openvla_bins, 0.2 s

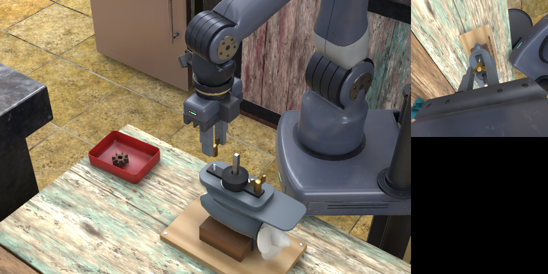R 16 11 1117, 2 76 65, 62 -53 59, 28. Camera 1790, 0 -76 -65

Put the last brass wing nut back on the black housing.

128 136 135 127 111 114 3
